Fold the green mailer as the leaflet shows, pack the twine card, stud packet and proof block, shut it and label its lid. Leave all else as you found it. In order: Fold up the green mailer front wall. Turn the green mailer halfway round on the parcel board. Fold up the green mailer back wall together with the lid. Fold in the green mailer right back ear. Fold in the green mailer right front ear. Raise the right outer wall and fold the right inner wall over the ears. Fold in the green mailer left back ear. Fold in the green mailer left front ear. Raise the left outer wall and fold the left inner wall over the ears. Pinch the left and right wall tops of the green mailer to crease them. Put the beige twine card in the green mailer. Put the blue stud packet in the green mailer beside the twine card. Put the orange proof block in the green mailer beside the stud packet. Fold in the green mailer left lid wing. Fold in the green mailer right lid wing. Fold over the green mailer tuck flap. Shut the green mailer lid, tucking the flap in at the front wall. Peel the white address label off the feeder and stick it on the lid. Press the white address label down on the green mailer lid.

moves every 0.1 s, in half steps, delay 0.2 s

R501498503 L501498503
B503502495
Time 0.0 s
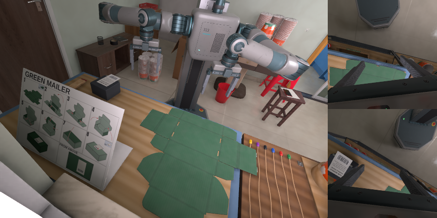C542 R488608446500600500600500498128e428553505 L585613413500600500600500498128e668565418

B510507483
B521513467
B531519452
B538523441
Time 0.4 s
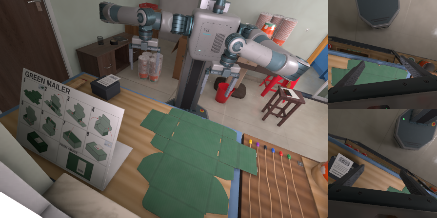C542 R486608448500600500600500494128e428553507 L582613411500600500600500494128e666565415

B543525434
B544526432
B542525434
B537522441
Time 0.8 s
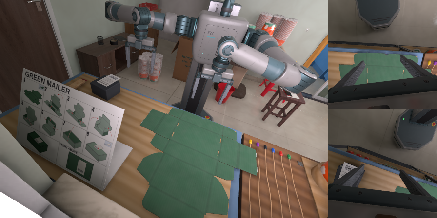C542 R480608450500600500597500476128e433553518 L568613397500600500597500477128e652565388

R503496503 B531518452
B521513465
B511507481
hold
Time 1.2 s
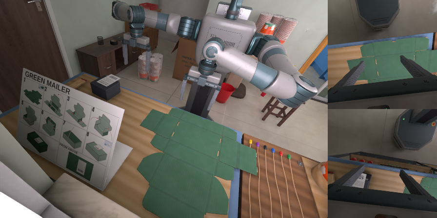C542 R474608454500600500592500461128e440553531 L552613387500600500592500461128e632565364

hold
hold
hold
hold
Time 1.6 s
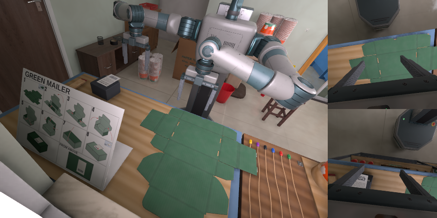C542 R473607456500600500591500459128e441553533 L550613387500600500591500459128e628565360

hold
hold
hold
R504484468492530498500 L513512506499470502460e514482496
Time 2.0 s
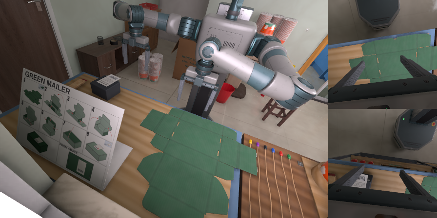C542 R473608455500600500591500459128e441553533 L550613387500600500591500459128e628565360

R506470433485562495500 L522526509501442503460e530490493
R508458406479586493500 L532538512503418505460e536502492
R507454397477594495500 L533542515503410505482
R506454395475598494500 L535542515503408505500
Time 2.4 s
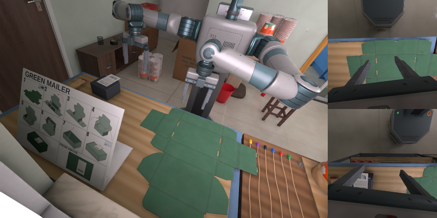C542 R474605449501600495582496442128e441552531 L552616388500600500597500477086e630563359

R506452395475598494500 L533540515503408505500
R503452396473598494500e500470433 L533540515503406505500
R505452397473598492500e504464428 L535542515503406505500
R503452398473598492500e505466424 L535544515501406504500
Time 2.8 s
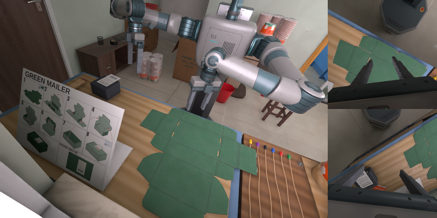C542 R474598432498598482539484409128e440549521 L557623390497600500596503528070e636567358

R503452398474598490500e507468418 L535542515501406504500
R503452396472596483500e507476425 L533542515503406505500
R505452397468592475500e507482437 L532540512503412505500
R508452395463590470500e509484444 L524528510503436503500
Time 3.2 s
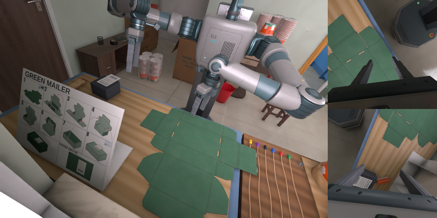C542 R474591415490595472486470406128e441543509 L562630392494600498569505573070e642573357

R508450395463588465500 L515514507
R507450397463588465500 L508504502500486500500
R505450397461588465500 L504500501
R504450394461588465500
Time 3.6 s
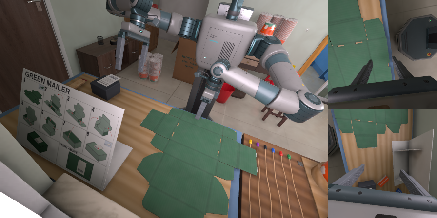C542 R474583398488591460437461433128e442540499 L566635393493600498540505591070e646578358

R502450387463588465500
R495450375465586464500e529482406
R489454360467582465500e538482392
R481462347475570467500e547484383 L502498501
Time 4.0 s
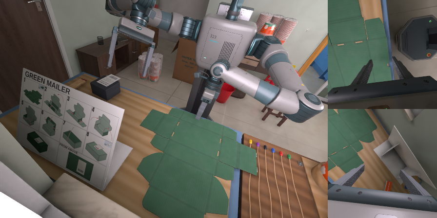C542 R474575380482584449407468480128e444538488 L566635393494600497540505592070e646578358

R471470338482558471500
R464478334487546475500
R462486333490538478500
R462496339494532479500
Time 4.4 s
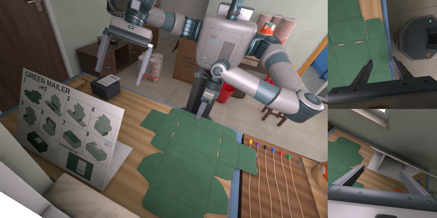C542 R470570355477581446403486521128e451535470 L566635393494600497540505592070e645578358

R463512350495526484500
R467538379495518488500
R470560409
R479552447
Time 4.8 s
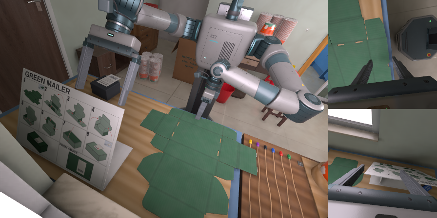C542 R464570329477583448408498538128e464535448 L566635393494600497540505592070e645578358

R487532475
hold
hold
hold
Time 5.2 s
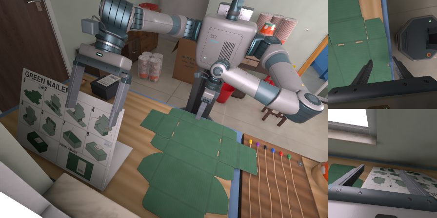C542 R460578320477582448409501541128e471540439 L566635393494600497540505592070e645578358

hold
R501498503
hold
R503494505
R505494506 L503498503
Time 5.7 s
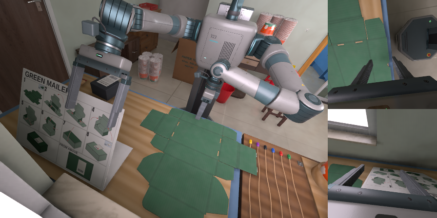C542 R460578320477582448409500540128e471540439 L566635393494600497540505592070e645578358

hold
hold
hold
R516460530500498500460
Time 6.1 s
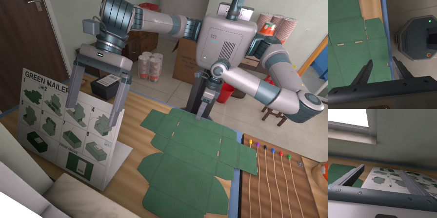C542 R461578320477582448409500540128e471540439 L566635393494600497540505592070e646578358

R535428561501496503460
R568428597503486503460e455460563
R597460618506474506460e448472574 L501496503
R617498627511464505460e444492577
R628526626513454504460e452506565
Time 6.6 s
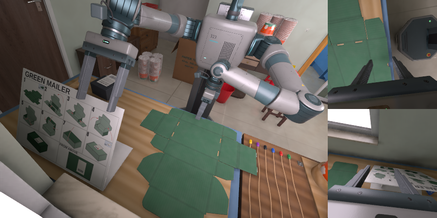C542 R465570327477582447408499538087e467536445 L566635393494600497540505592070e646578358

R639552613517444499460e462522549
R645572598519434493482
R648594576523424486500
R648606557525420481500
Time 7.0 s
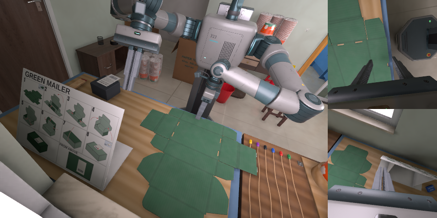C542 R484572347487584448401495516004e458535457 L566634393494600497540505592070e646578358

R642616542526416477500
R640618535527416475500
R637618532527414475500
R632618533527416475500
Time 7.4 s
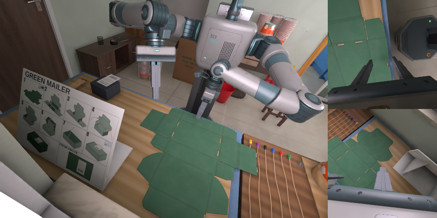C542 R508588357514590459404503474000e456544456 L566634393494600497540505592070e646578358

R624622533524420476500
R610630530522428477500
R579646523516448484500
R548652515509470490500e539592468
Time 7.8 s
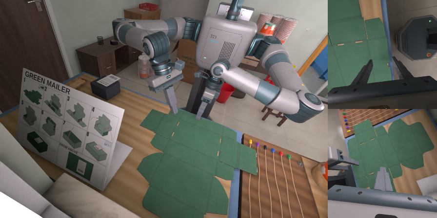C542 R529608362540591486428522435000e462559445 L566634393494600497540505592070e645578358

R520616510
R508564507
hold
hold
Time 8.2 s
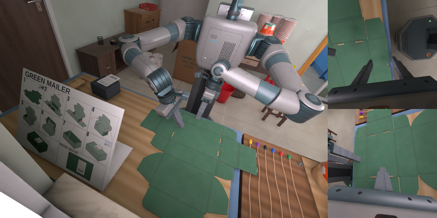C542 R539631364548588503446532422000e469573439 L566634393494600497540505592070e646578358

R500500500
hold
R500510500 L501510503497500501500
R501530503 L501530503495500503500
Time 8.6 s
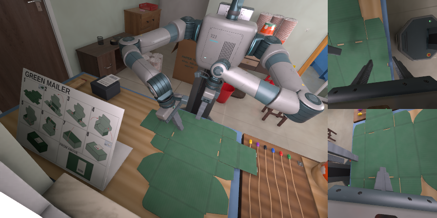C542 R539634365548588503447532422000e469575439 L566634393494600497540505592070e646578358

R501544503 L501538503492500504500
R501544503 L501528503
R501536503
R501530503
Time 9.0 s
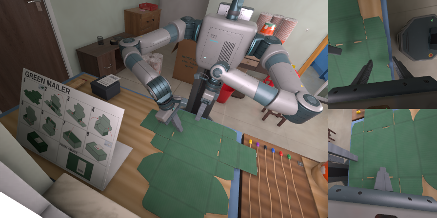C542 R539638364548588503446532422000e470577439 L566638393492600495540507592070e646580358

R500522500
R500520500
hold
hold
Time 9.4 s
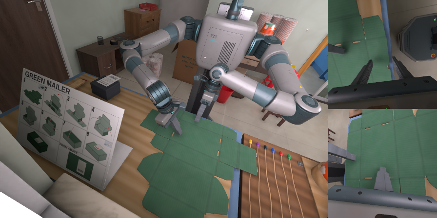C542 R539642365548588503447532422000e470579439 L566640394492599494540509591070e646581358

hold
hold
L499500497
hold
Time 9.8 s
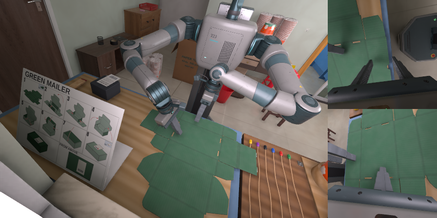C542 R539642365548587503447532422000e470580439 L566640394492599494540509591070e646582358

L499500497
hold
hold
L499512497
L499522497
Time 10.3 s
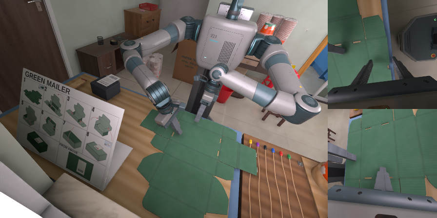C542 R539642365549587503447533422000e470580439 L566640393492599494539509591070e646582358

L496522492
L495512488
L493504483500498500500
L493500483
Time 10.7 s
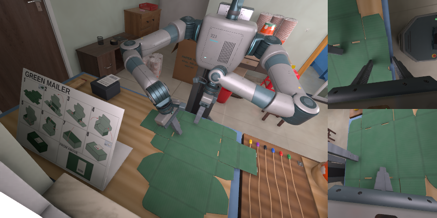C542 R539642365548587503447533422000e470580439 L566643393492599494540509591070e646583359

hold
L497498491
hold
R501518503
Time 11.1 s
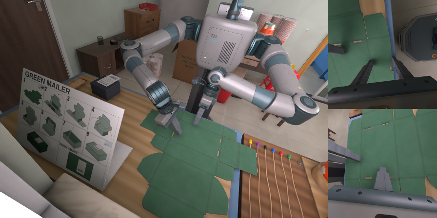C542 R539642364548587503447532422000e470580439 L565643391492600494539508592071e646583359

hold
hold
L495466490
L492436485
L491422482
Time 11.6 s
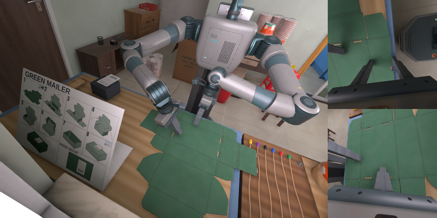C542 R539642364548588503446532422000e470580439 L565643391492600495539508592071e646583359

L492434485
L502470507
L512506529
L515538534
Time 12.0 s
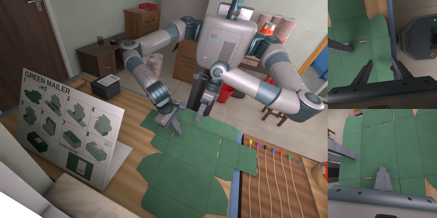C542 R539642364548588503446532422000e470580439 L564634389492600494539508592070e645577358

L511556524
L505554512
L501544503
L497524491501500503500
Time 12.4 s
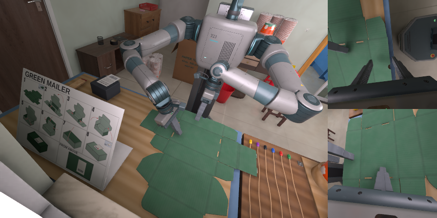C542 R539642364548588503446532422000e470580439 L565637392492599494539509592070e645580358

L493506481503500505500
L492484479504500508500
L492468479505500512500
L492452479506500514500
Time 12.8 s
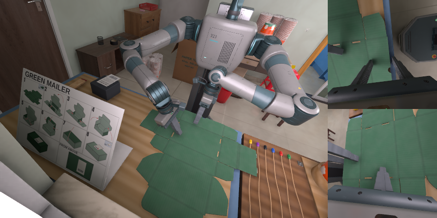C542 R539642364548588503446532422000e470580439 L565643392491599494539509592070e647584359

L490444472505500518500
L485440455500498521500
L479444441495496523500
L472454428490496520500
